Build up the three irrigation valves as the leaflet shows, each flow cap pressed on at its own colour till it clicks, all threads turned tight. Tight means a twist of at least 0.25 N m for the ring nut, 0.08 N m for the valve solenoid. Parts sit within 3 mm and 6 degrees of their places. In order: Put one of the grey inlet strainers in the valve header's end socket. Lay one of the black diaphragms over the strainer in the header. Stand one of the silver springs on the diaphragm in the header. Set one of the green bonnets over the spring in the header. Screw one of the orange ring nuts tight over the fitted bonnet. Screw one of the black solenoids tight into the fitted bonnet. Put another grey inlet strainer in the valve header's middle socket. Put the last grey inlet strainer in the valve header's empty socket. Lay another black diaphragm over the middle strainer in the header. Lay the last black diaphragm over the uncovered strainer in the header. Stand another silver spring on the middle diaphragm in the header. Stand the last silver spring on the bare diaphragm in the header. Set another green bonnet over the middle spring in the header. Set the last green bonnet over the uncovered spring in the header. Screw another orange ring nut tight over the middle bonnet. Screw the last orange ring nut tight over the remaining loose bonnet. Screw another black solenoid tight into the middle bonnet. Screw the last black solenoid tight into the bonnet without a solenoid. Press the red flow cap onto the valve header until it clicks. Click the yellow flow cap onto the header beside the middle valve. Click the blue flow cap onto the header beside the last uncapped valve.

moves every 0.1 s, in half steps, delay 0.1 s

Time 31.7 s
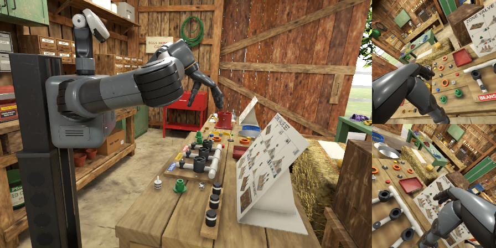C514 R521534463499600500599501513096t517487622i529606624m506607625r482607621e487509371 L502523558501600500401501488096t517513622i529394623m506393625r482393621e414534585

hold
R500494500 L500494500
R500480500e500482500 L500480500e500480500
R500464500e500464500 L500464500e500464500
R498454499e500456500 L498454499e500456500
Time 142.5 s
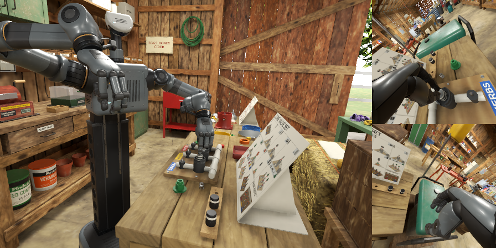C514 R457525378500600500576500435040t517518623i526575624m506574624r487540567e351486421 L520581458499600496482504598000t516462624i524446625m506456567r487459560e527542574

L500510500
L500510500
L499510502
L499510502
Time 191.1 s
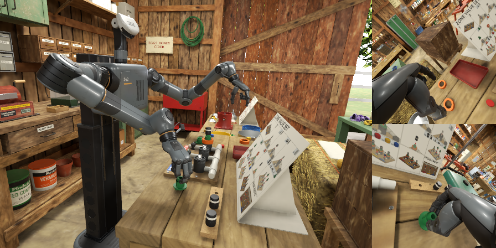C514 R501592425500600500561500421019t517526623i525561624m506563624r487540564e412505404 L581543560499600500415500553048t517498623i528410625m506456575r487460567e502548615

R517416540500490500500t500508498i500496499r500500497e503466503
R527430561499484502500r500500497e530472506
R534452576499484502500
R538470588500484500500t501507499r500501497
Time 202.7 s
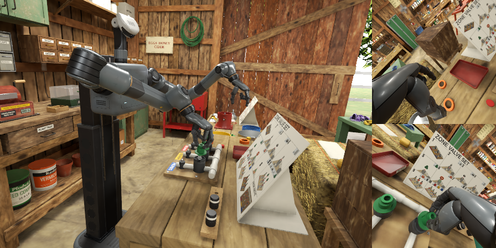C514 R520575459500600500594500466017t517528624i525561624m506562626r486543557e430502408 L581543560499600500415500553048t517498623i528410625m506456575r487460567e501547615

R498500499498500499500
R497504501490502498500
R496506505483502500500
R496508505
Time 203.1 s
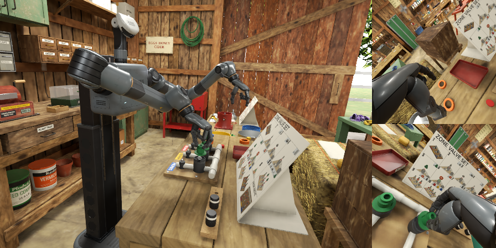C514 R520576459500600492594497466017t517528624i525561624m506562626r486543557e433503409 L581543560499600500415500553048t517498623i528410625m506456575r487460567e501547615

R499510502496500501500
R500510500
R498510499e504498501
R498510499
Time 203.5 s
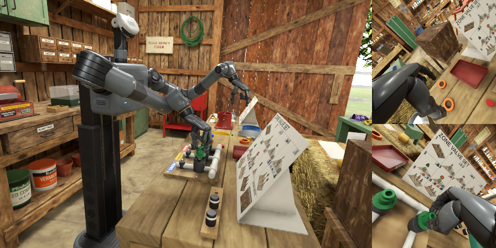C514 R519578459500600491594497466017t517528624i525561624m506562626r486543557e434503409 L581543560499600500415500553048t517498623i528410625m506456575r487460567e501547615

R500510500
R500510500
R500510500
R500510500
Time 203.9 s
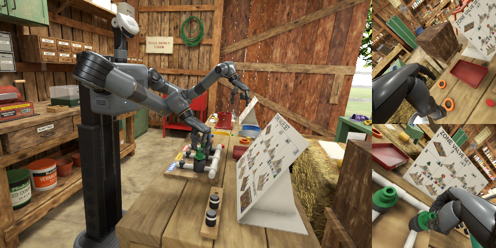C514 R520581459500600491594497466017t517528624i525561624m506562626r486543557e434505409 L581543560499600500415500553048t517498623i528410625m506456575r487460567e501547615

R500510500
R500506500
R500500500
hold
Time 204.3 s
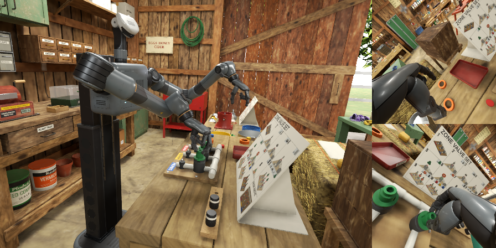C514 R520581459500600491594497466017t517528624i525561624m506562625r486543557e435505409 L581543560499600500415500553048t517498623i528410625m506456575r487460567e501547615

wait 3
Rt501514496i500495499m500490495
hold
Li500499500m500500501
Lt500504501i501494501m500498516
Lt500510500i501488500m500484536
Lt500513499i501488499m500453546
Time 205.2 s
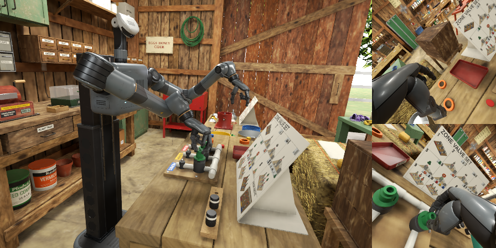C514 R520581459500600491594497466017t517528624i525561625m506562625r486543557e435505409 L581543560499600500415500553052t517500624i528406625m506457584r487460567e501547615

Lt500511498i501491498m500441533
Lm500457514
Lm500476501
Lm500491500
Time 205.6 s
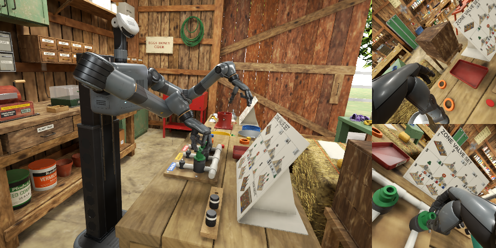C514 R520581459500600491594497466017t517528624i525561625m506562625r486543557e435505409 L581543560499600500415500553096t517513622i529395624m506399625r487460567e501547615

Rt501512497i500496499m500491496 Lt500499501i500503501m500500499
Rt500505499i500498499m500496498 L506514502500496500500t500494502i499511501m500509500
R500502500t500499500i500501500m500501500 L513536505500490500500t500488502i499514501m500511500
L520562509500486500500t500489502i499507501m500500501
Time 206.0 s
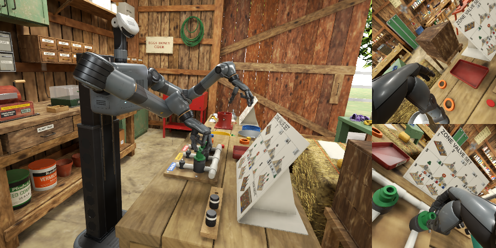C514 R520581459500600491594497466018t517528624i525561625m506562625r486543557e435505409 L582545560499600500414500551092t517510623i528402625m506401625r487460567e501549615

Rt500498500i500502500m500502500 L528584512501480498500t500494501i500499500m500501500r500500499
R500500500t500498500i500502500m500503500 L531596513501476498500t500501500i500502500m500503500r500499500
R500498500t500496500i500504500m500505500 L533598514501476498500t500499499i500503499m500503499r500499500
R499484497t500490500i501511500m500511500r500499504 L531598513501476498500m500504499r500500501
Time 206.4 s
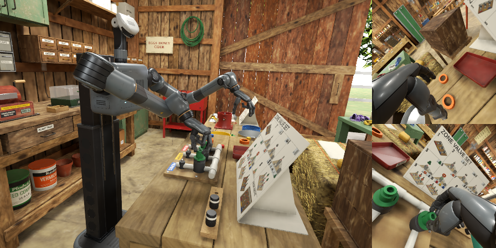C514 R520581459500600491594497466022t516525624i525564625m506564625r486543557e435505409 L589564563499600500407500537080t517502624i528407625m506404625r487459566e496555614

R499466496501498498500t500489500i501513500m500513499r500498506 L529600513501474498500i500501500m500504500
R500466470503494499500t500493500r500498507 L526600511501476498500t500499500m500501500
R502478435502490501500t500498500m500504499r500499505 L520598509501478498500t500495500i500503500m500502500r500500499
R503492410502488501500m500501500r500500504 L513582505501486498500t500499500i500501500m500501500
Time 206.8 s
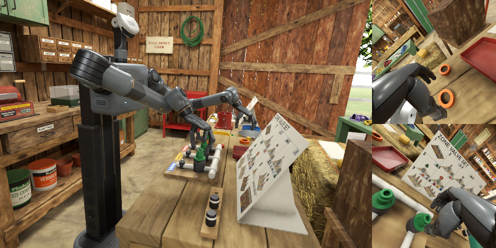C514 R520575454501600492595497469045t516515624i526576625m506577625r487540563e427502407 L595586566499600500402499519075t517500624i528409625m506407625r487460567e493562610

R502502401504488501500r500500503 L506564500t500495500i500502500m500503500
R502506401504488501500e448488492 L502538501t500501500i500499500m500501500
R503506403502488501500e461486496 L499514502t499500500i500499500
R504506401502488501500e467486498 Lt500501500r500500501
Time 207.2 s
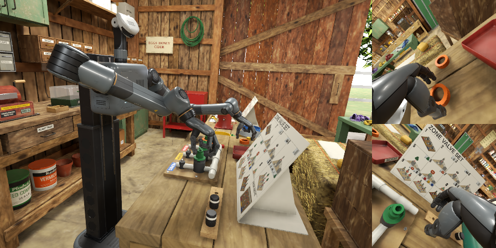C514 R521576433501600495598498478045t516516624i526577625m506577625r487540566e416499405 L597598566500600500401500515070t517497624i527410625m506409624r487460566e492564608

R504508401502486501500 L500500500
R504508401504486501500
R502508401504488501500
R503506403503488499500
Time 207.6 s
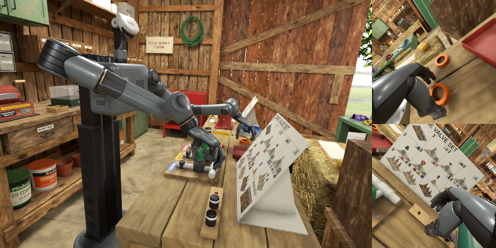C514 R522578411500600497599500488045t516516624i526577625m506577625r487540567e413498405 L597598566500600500401500515071t517497624i528410625m506409624r487460567e492564609

R504506401502488501500
R503506403502488501500
R503506405502486501500
R501506422502488501500
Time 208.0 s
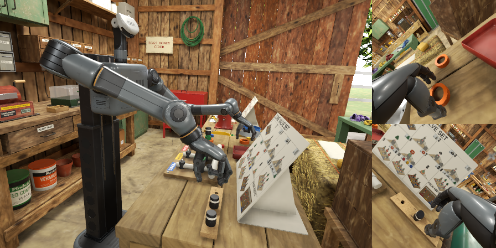C514 R523579389501600500600499497045t516516624i526577625m506577625r487540567e417499405 L597598566500600500401500515071t517497624i528410625m506409624r487460567e492564609

R502504443500492500500
R501502468499496502500
R500500489
hold
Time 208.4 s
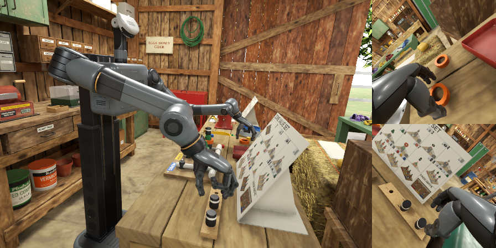C514 R523580378500600501600500503045t516516624i526577625m506577625r487540567e420503405 L597598566500600500401500515071t517497624i528410625m506409624r487460567e492564609

hold
L500508500t500499500i500501500m500501500
L500516500500498500500t500495500i500505500m500505500
L500520500
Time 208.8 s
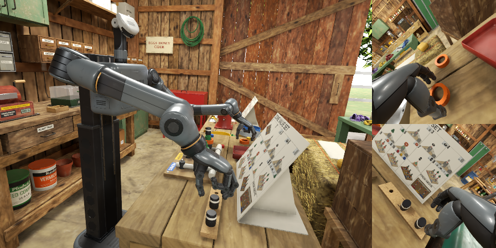C514 R523580378500600500600500502045t516516624i526577625m506577625r487540567e420503405 L597599566500600500401500515071t517497624i528410625m506410624r487460567e491565608

L501516503t500495500i500505500m500505500
L499510502t500496500i500505500m500505500
Lt500496500i500505500m500505500
Lt500496500i500505500m500505500
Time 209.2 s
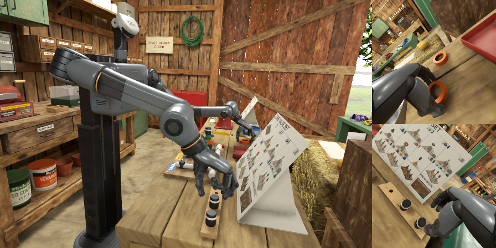C514 R523580378500600500600500502045t516516624i526577625m506577625r487540567e420502405 L597602567500600500401500514058t517491624i527417625m506416624r487460567e491566608

Lt500496500i500505500m500505500
Lt500501500i500501500m500505500
Lt500497500i500501500m500501500r500500499
Lt500490499i500503499m500502499r500500498
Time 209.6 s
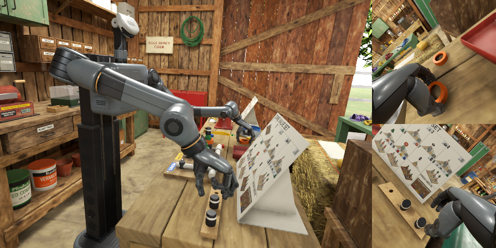C514 R523580378500600500600500502045t516516624i526577625m506577625r487540567e420502405 L597602567500600500401500514054t517491624i527420625m506420625r487460567e491566608

Lt501483499i499507500m500505499r500500497
Lt501483498i499508499m500507498r500500497e504492506
Lt501483498i499510499m500509498r500500497e510474525
Lr500500497e515458540
